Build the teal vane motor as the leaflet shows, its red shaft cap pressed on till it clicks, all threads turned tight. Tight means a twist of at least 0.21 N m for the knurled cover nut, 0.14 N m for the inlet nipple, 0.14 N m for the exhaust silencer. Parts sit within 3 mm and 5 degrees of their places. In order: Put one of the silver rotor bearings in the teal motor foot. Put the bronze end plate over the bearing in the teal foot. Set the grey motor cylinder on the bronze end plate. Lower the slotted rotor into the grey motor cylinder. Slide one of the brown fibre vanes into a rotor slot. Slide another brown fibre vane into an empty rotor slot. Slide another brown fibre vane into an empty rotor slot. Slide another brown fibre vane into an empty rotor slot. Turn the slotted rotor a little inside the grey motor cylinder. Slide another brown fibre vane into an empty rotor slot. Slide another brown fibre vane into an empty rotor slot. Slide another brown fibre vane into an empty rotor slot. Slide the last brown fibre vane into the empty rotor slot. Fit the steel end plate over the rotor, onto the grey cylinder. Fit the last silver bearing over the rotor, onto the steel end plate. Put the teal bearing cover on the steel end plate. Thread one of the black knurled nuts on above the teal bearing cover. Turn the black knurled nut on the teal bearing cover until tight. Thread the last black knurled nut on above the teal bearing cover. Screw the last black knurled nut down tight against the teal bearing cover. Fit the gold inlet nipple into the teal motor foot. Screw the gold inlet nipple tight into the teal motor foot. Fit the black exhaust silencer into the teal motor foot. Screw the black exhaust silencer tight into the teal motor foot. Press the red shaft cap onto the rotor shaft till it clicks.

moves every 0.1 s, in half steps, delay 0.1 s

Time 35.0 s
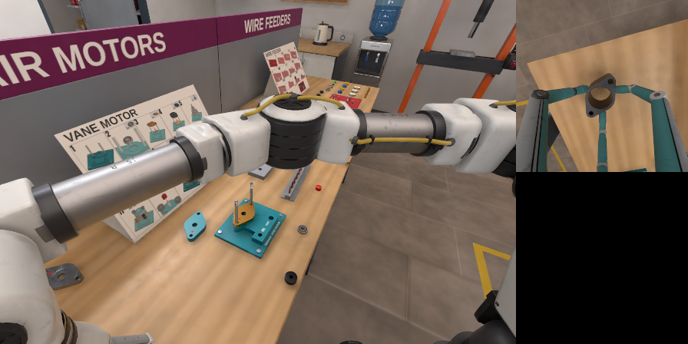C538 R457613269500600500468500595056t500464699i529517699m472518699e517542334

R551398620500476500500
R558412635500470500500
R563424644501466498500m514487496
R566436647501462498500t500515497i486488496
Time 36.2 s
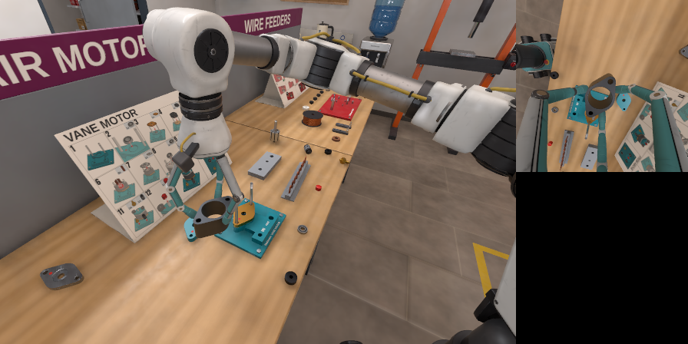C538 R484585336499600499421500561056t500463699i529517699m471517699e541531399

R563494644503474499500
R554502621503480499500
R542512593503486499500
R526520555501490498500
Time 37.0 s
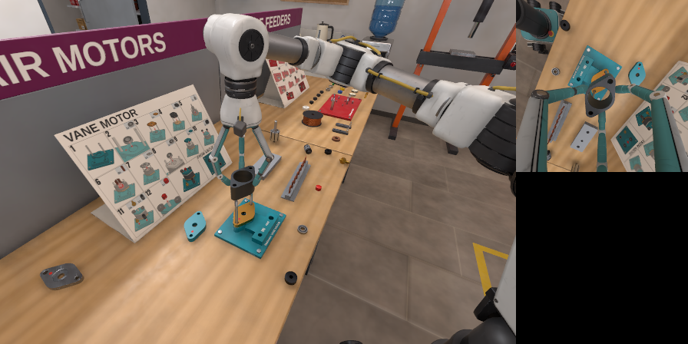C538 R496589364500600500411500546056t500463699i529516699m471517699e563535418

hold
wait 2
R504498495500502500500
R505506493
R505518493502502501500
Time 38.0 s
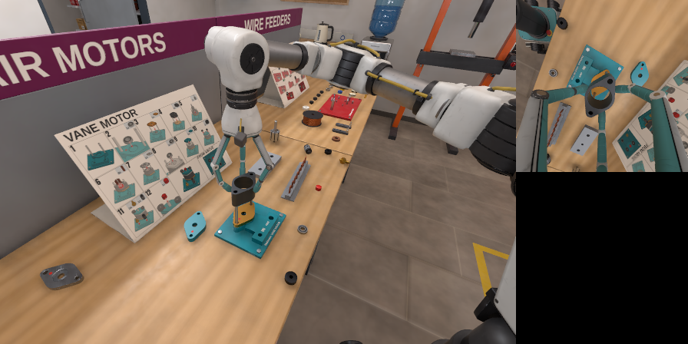C538 R496595364500600501412500547056t500463699i529516699m471517699e564537418

R503574499
R503564499t500518496i486487495m515485495
R503548499t500519496i485486495m516485495
R503526497
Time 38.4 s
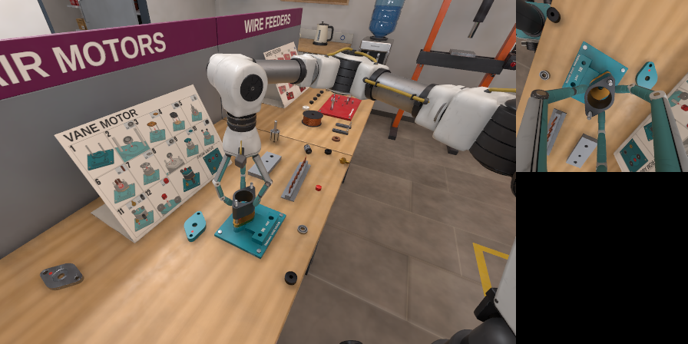C538 R496607364500600501412500547056t500462699i529516699m471516699e565541419

R503510497t500520496i484486495m516484495
hold
hold
R503498497t500515497i488489496m512488496
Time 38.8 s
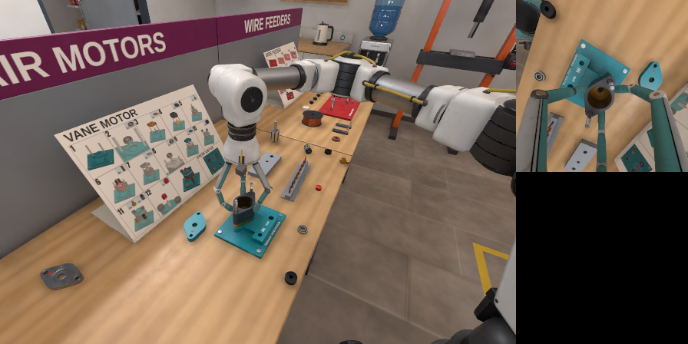C538 R496611364500600501412500547058t500461699i529516699m470516699e565543419

Rt500505499i496496499m504496499
Rt500499500i501500500m499500500
Rt500499500i501500500m499500500
Rt500498500i502500500m499500500
Rt500498500i502501500m498501500
Rt500495500i506503500m494503500
Rt500497500i506504500m493504500
R501498498t500499500m496503500
hold
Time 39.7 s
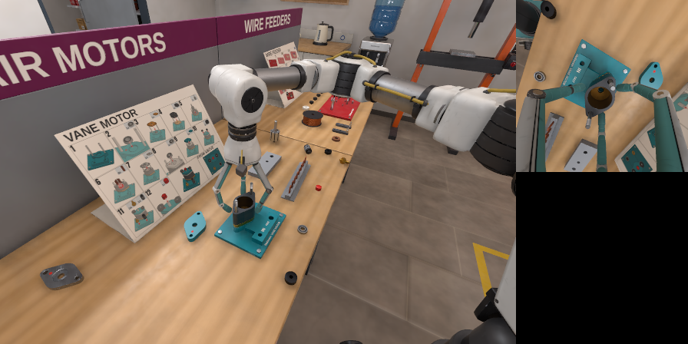C538 R496611364500600501412500547071t500456699i535520699m464520699e565543419

R501492498i501501501e502492501
R501466498
R501436498
R503416497
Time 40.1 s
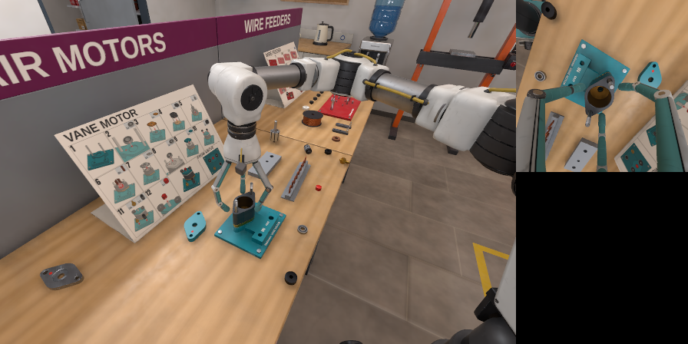C538 R496609364500600501412500547073t500457699i538521700m463521699e565542419

R503410503t500502501i497499500m502499501
R511420532500504500500t500508501i493496500m507496501
R519432567500508500500t500512500i489494500m510494500
R532450608500514500500t500513500i489494500m511494500
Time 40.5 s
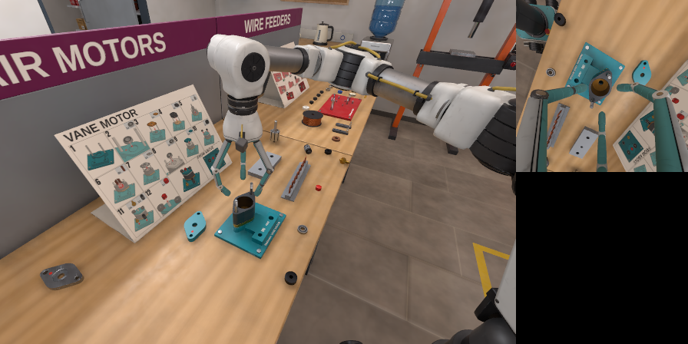C538 R497596366500600501412499548063t500462700i533519700m467519700e565538419

R537462634500518500500t500513500i489494500m511494500
R542474649500522500500t500512500i489494500m510494500
R542480655500524500500t500504499i495497499m505497499
R543484658501528498500t500514495i482490494m517490494
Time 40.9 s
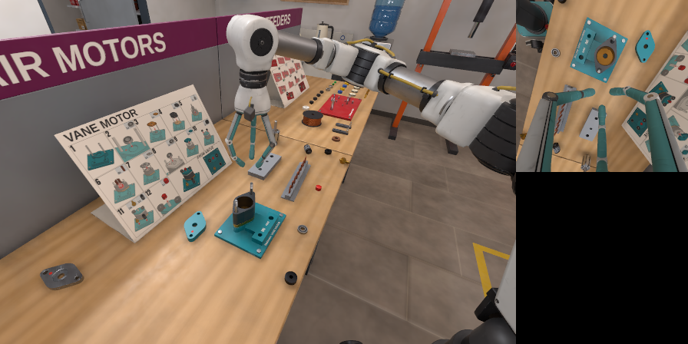C538 R502590387499600500417500556030t500479700i519511700m481511700e577537425

R543486658501530498500t500503500i498498500m503498500
R543490658503532499500t500508498i491494497m509495497
R543492656502534501500t500495503i506503503m494504503
R543494656502534501500
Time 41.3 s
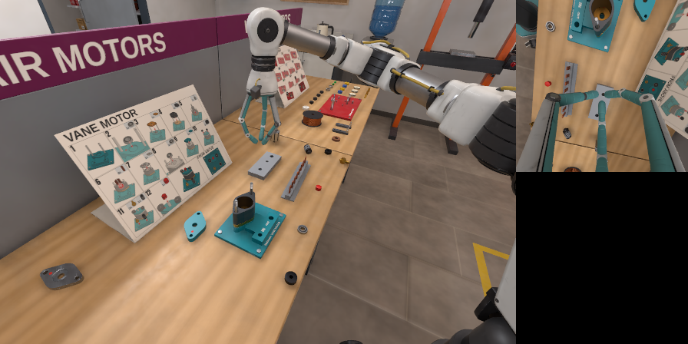C538 R508589412500600500428500569010t500487697i509505697m491505697e591538430

R543496658502534501500m494503503
R543500658502532501500t500499500
R543502658502532501500i501501500
R543504656502528501500
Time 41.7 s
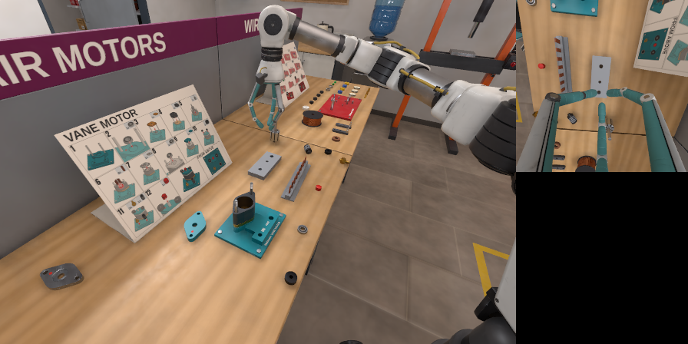C538 R513588434500600500440500580023t500482700i515508700m484509700e600539431

R543506656503526499500
R541510650503522499500
R538514641503520499500
R532518617502516501500
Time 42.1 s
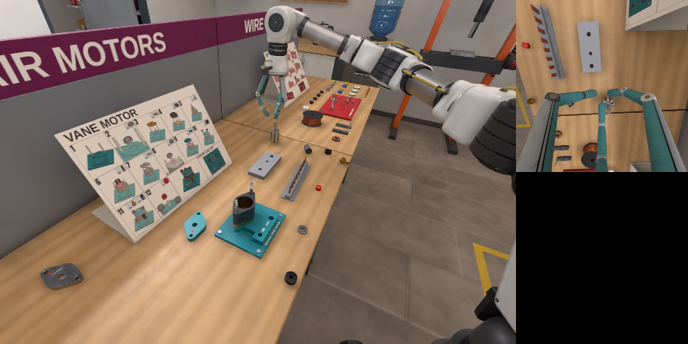C538 R520590462500600499453501588023t500482700i515509699m484509700e602539432

R528522590502512501500
R518534554
R510542525
R504536506
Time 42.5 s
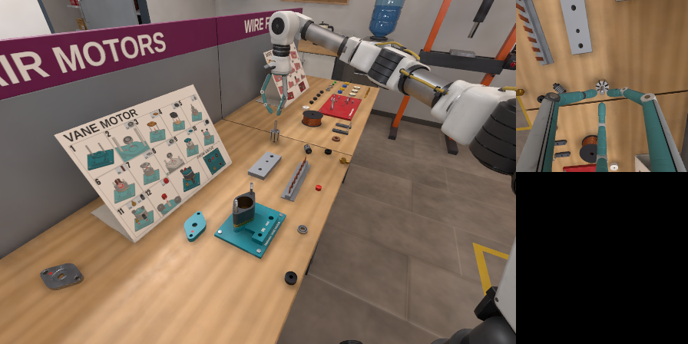C538 R524595476500600499459501591023t500482700i515509699m484509700e600540432

hold
hold
hold
hold
R505508498
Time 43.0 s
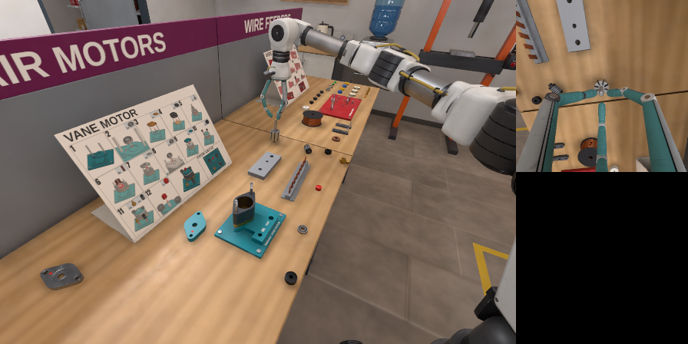C538 R524599477500600500459500591023t500482700i516509699m484509700e601541432

R505518498
R507528498
R505532498
R503528499
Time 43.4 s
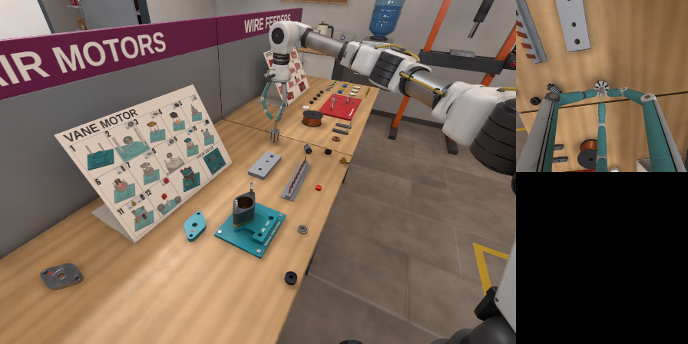C538 R524601477500600500459500591023t500482700i516509699m484509700e602541432

R501522496t500503500i498499500m503498500
R501514496t500505500i496497500m505497500
Rt500505500m505497500
R503502497t500505500i496497500m505497500
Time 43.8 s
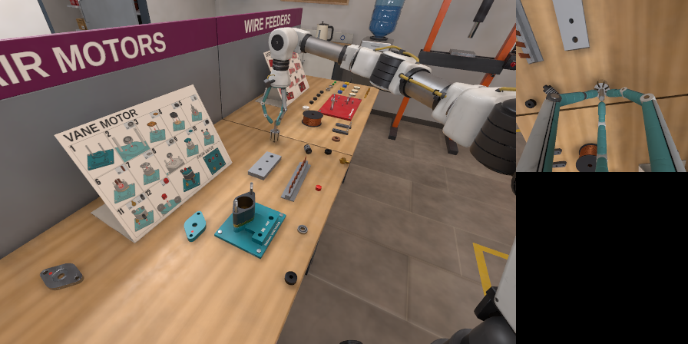C538 R524606477500600500459500591018t500485700i514508699m487507700e602542432

Rt500504500i496498500
Rt500507497i490495496m510495496
Rt500514494i483490492m519490491
Rt500512495i484491493m517490492
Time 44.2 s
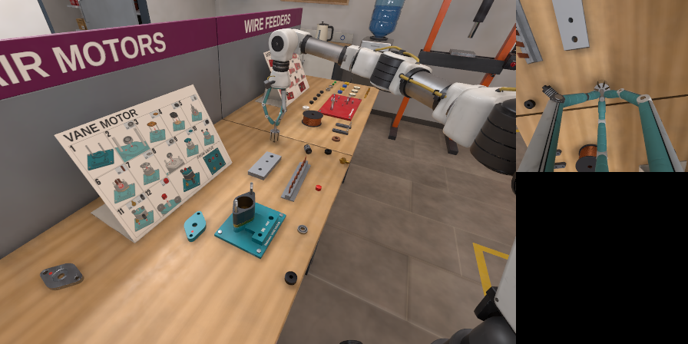C538 R524606477500600500459500591008t500490699i509505699m491505700e602542432

Rt500511496i486492494m516491493
Ri485492493
Rt500511496m516490492
R501492496i484492493
R502468494
R499440487t500512496i484491493m517490492
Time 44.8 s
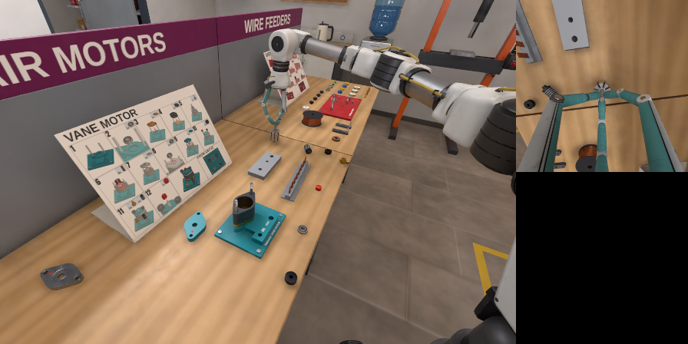C538 R524606477500600500459500591006t500491698i509505699m492504699e602542432

R493412457500498500500t500514495i481489492m520489491
R483396421500496500500t500516494i479488490m523487489
R476400384500494500500t500518493i476487489m525486488
R470408360500494500500m524486488
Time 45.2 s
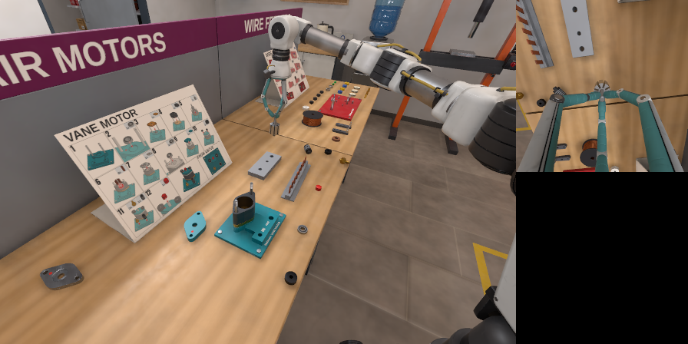C538 R523594471500600500458500591006t500491698i509504699m492504699e602540432

R467422346500492500500t500517493i477487489
R463432338500492500500i477488489
R462440336500490500500
R463448332498490499500
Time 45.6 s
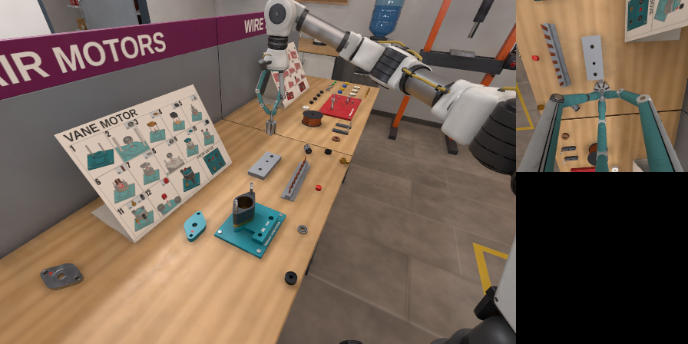C538 R517583447499600501454499589006t500491698i509505699m492505699e601539432

R461454331498488499500e447490493
R462460329498488499500e442488489
R462464329498488499500
R463468328498488499500i476487488
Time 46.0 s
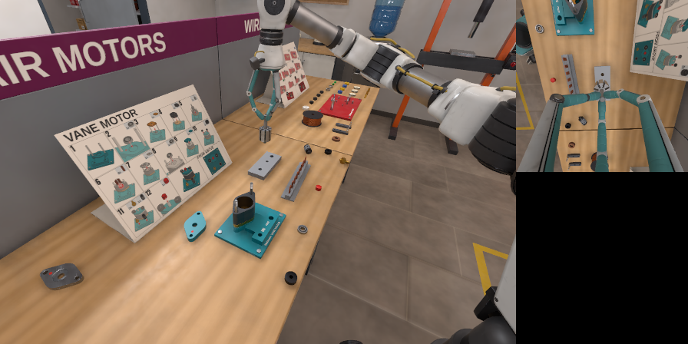C538 R511576421499600501449499586006t500491698i508505699m492505699e594538430

R463474328498488499500
R461480327498490499500e414488472
R461488327498490499500e413474465
R462494329500492500500e416464462
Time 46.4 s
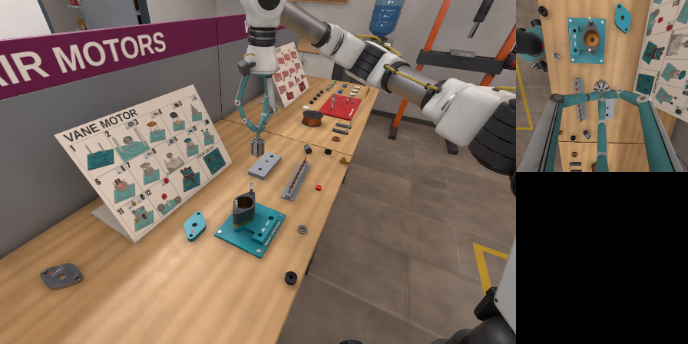C538 R504573394500600500444500583006t500491698i508505699m492505699e581536427

R464504341500494500500e421466459
R471516356500494500500e428478460
R477530391
R485542426m525486487
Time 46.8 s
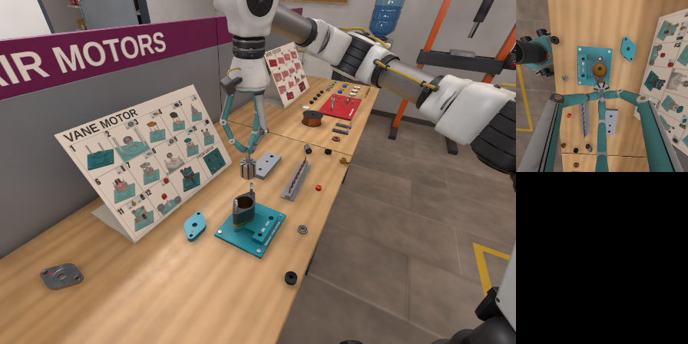C538 R499574370500600501441499581006t500491698i508505699m492505699e567531420

R494552459
R499552480
R501538492
R503520497
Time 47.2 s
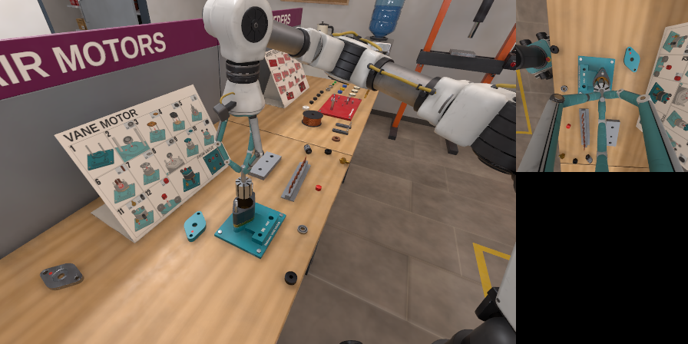C538 R497583363500600501440500580006t500491698i508505699m492505699e562533417

hold
hold
hold
hold
R503500497501496503500
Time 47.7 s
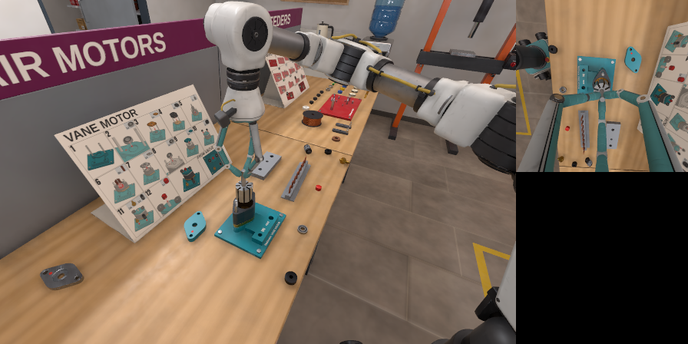C538 R497585363500600500440500580006t500491698i508505699m492505699e563534418

R504508495505494504500
R504516495
R504524495
R501528496
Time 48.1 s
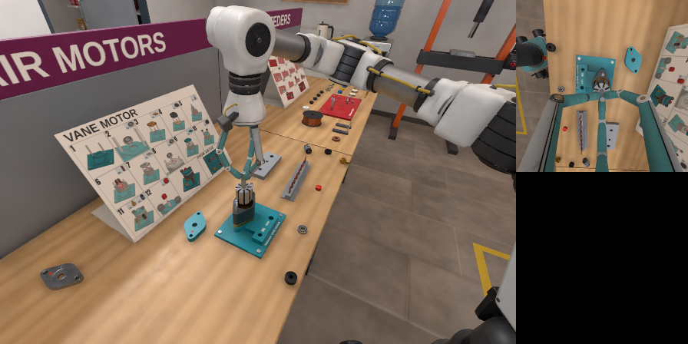C538 R497587363499600502438497579006t500491698i508505699m492505699e563534418

R501532496
R501536496
R501538496
R501534496
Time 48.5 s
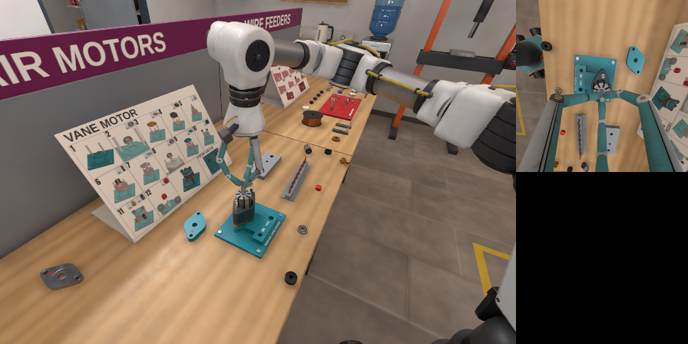C538 R497593363499600502438497579006t500491698i508505699m492505699e564536418

R501528496
R503524497
R503520497
R503514499
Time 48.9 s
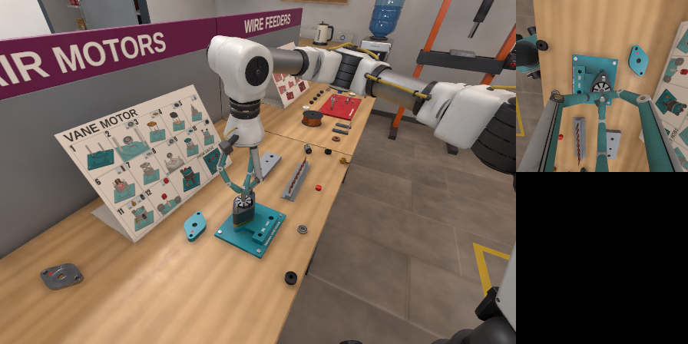C538 R497598363499600502438497578006t500491698i508505699m492505699e564538418

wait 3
Rt500516494i475487488m526485487
hold
R501498496t500508497i487493494m513492494
Rt500501500i500500501m500501500
Rt500499500i501501500m499501500
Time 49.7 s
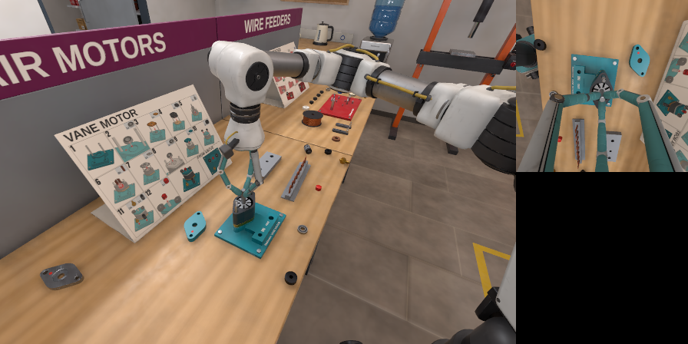C538 R497600363498600502438497579007t500490698i509505699m491505699e564539419

Rt500499500i501501500m499501500
Rt500498499i502501499m499500499
Rt500497500m498501500
R503498499t500497500i503501500m497502500
Ri502501500m497502500
R503486499t500498500i502501500
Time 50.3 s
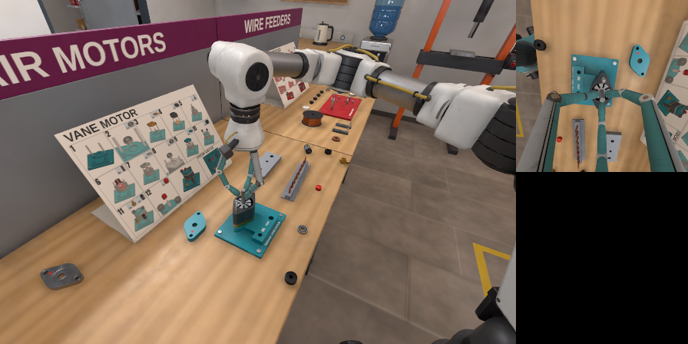C538 R497600363498600502438497579016t500486698i512507699m487507699e564539419

R503466499t500498501i502501501
R514448508500508500500t500498501i501501501
R538444525500522500500t500506498i491495497m510495497
R568458552500546500500t500501500i498499500m501500500
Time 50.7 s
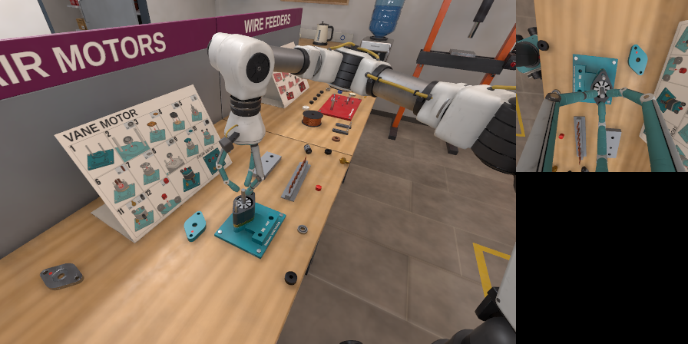C538 R498595363498600502439497580019t500484699i514508699m486508699e564538419

R596480575498574499500t500503499i495497498m504498499
R614504588497598501500t500512496i485492494m514492494
R622524596496616500500t500500501i499500500m500499500
R620544590496616499500t500505499i493496498m507496498
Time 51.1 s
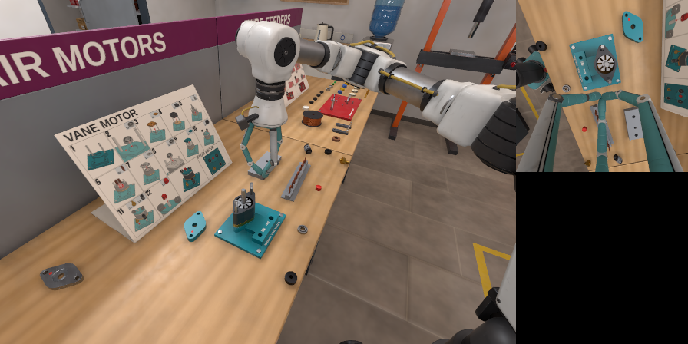C538 R509592373499600502467498595001t500491697i505503696m494504696e578538426

R610558582496606499500t500494502i507504503m494504503
R588568566499584497500t500496502
R562568545499560497500t500495502
R538554525501536498500i502502501
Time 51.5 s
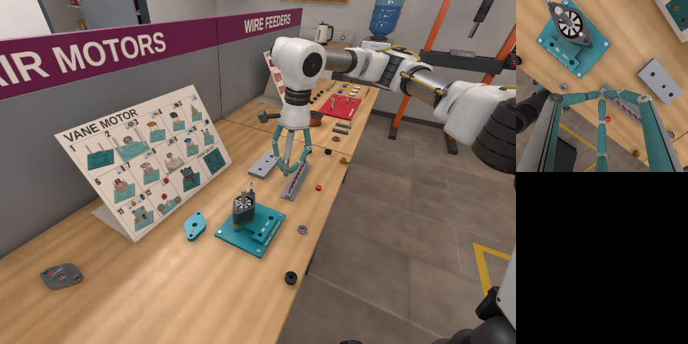C538 R528602388500600500530500596012t500487699i510506699m490506699e602541432

R517534511500518500500
hold
hold
hold
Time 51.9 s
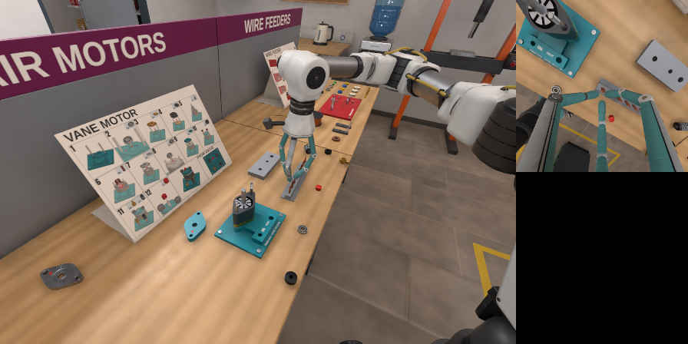C538 R531608391500600500540500591014t500487699i511507699m489506699e609541432

hold
R503508499500502500500
R504518500500504500500
R504528500
R503532499
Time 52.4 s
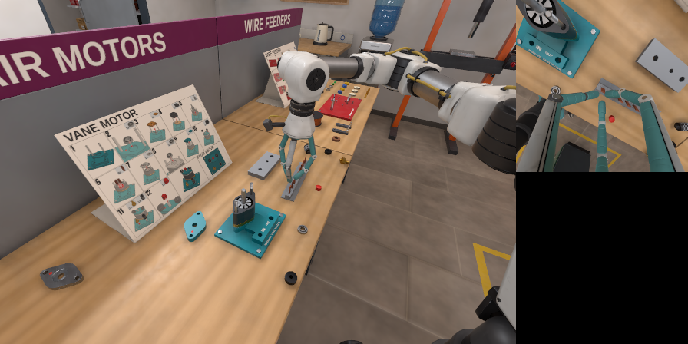C538 R531609391500600500541500591014t500487699i511507699m489506699e609541432

R503534499
R501534498
R501530496
R501524496
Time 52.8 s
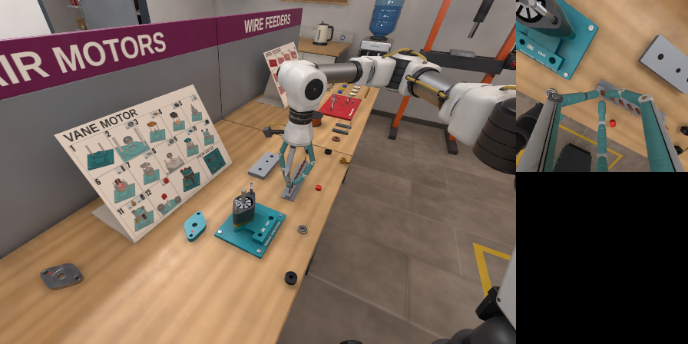C538 R531615391500600500542500591014t500487699i511507699m489506699e610542432

hold
hold
hold
Rt500503500i498499500m501499500
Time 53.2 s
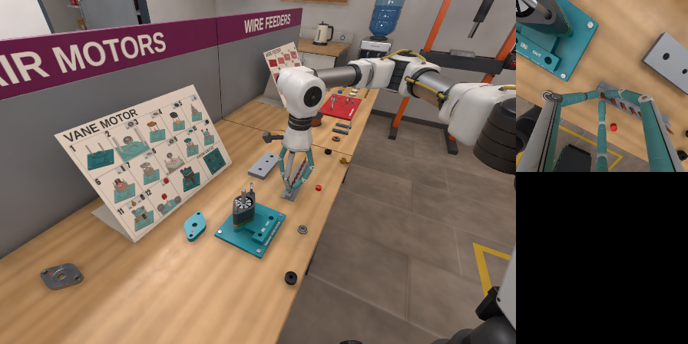C538 R531618391500600500542500591014t500487699i511507699m489506699e610542432

R501498498t500505500i496497500m503498500
R501500498t500505500
Rt500505500i496497500m504498500
Rt500505500i496498500m503498500
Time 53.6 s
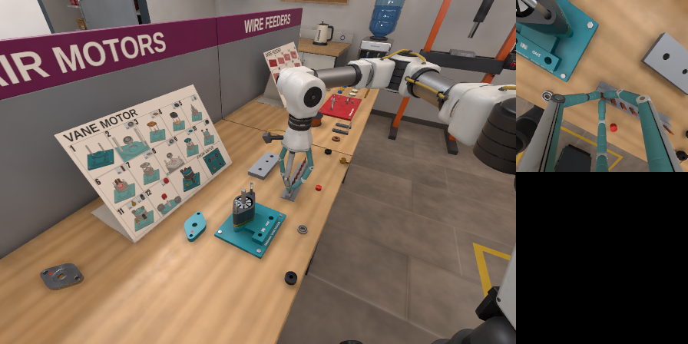C538 R531618391500600500542500591006t500491699i508504699m491505699e610542432

Rt500505500i496498500m504498500
Rt500502499i497499499m502499499
Rt500505497i493496496m507496497
hold
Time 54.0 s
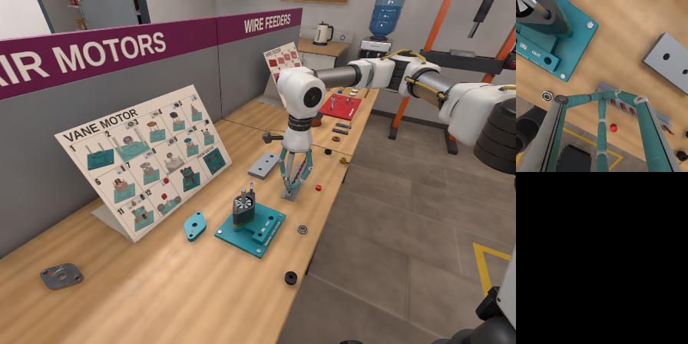C538 R531618391500600500542500591001t500494700i506504700m493504700e610542432

Rt500506498i492495497m508496497
Rt500505499i493496498
hold
hold
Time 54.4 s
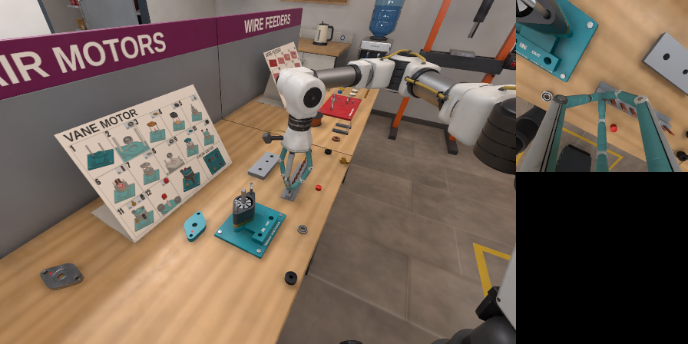C538 R531618391500600500542500591000t500495699i506503699m493504699e610542432

hold
R503466499
R501434496500506500500
R493400491500526500500
R485386484500554500500
